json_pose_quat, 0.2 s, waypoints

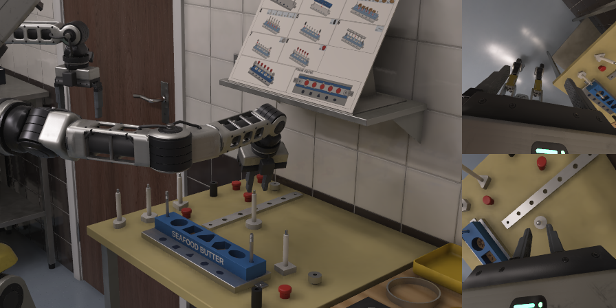R 404 -568 118, 30 26 -92, 66 -75 0, 30. L 401 -48 248, 0 0 -100, 0 -100 0, 110. Base. Camera -1106 -1205 757, 86 40 -32, 43 -90 0
{"right": {"position": [0.404, -0.568, 0.118], "rotation": [0.071, -0.915, -0.348, -0.190], "gripper": 0.030}, "left": {"position": [0.401, -0.048, 0.248], "rotation": [0.000, 1.000, 0.001, 0.001], "gripper": 0.110}, "base": [0.000, 0.000, 0.000]}

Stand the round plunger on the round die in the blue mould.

{"right": {"position": [0.412, -0.561, 0.090], "rotation": [0.071, -0.916, -0.348, -0.185]}}
